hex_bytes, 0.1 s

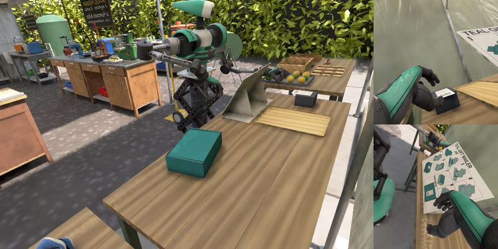R 117 463 1256, 0 100 -1, 93 0 37, 51, tips 15 14 124, 21 80 125, 4 80 125, -13 81 122, -27 83 109. L 636 482 1508, 17 50 -85, -48 79 38, 34, tips 15 -23 124, 24 -72 125, 6 -72 125, -10 -40 66, -21 -39 59. Base. Camera 618, -4 46 89, 100 9 0

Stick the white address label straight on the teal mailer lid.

80080080080080080075B8008008008008008008008008008008008008008008007C67EC8EF8137FC80FA638037DE800800811800800800800800800800800800800800800800
